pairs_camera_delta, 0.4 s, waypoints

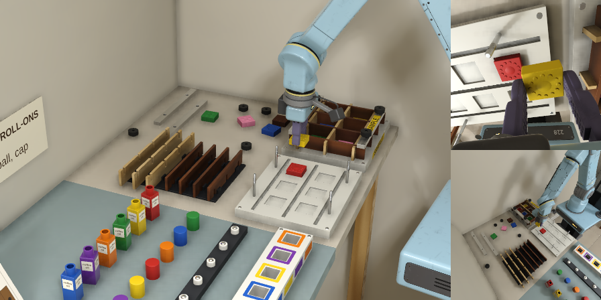R 157 -25 1646, -1 88 48, 38 -44 81, 35. Camera 855, 1 -88 -48

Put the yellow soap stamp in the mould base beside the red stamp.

position x=+48 y=+47 z=-46 rotation rx=+0.1 ry=+0.8 rz=-0.3 grip=-35
